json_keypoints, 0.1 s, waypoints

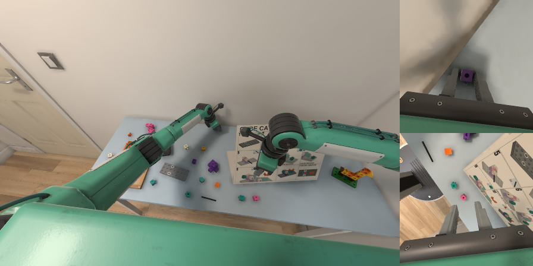R 391 -179 1004, 0 1 -100, 94 -34 0, 32. L 760 -45 797, 21 -46 -86, -90 -44 2, 31. Base. Head 6 50. Camera 133 7 1488, 64 7 -77, 11 -99 0
{"right": {"points": [390.6, -179.4, 1124.2, 366.8, -170.0, 1004.1, 415.5, -187.5, 1004.2]}, "left": {"points": [734.3, 10.3, 900.2, 736.8, -56.4, 797.3, 782.3, -34.2, 796.5]}, "base": [0.0, 0.0, 0.000], "head": [0.110, 0.873]}

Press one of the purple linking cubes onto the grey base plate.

{"right": {"points": [391.7, -179.6, 1124.1, 366.8, -170.0, 1004.3, 415.6, -187.3, 1003.9]}, "left": {"points": [735.1, 11.0, 900.8, 751.2, -49.1, 797.7, 769.5, -40.2, 797.4]}, "base": [0.1, -0.4, 0.000]}
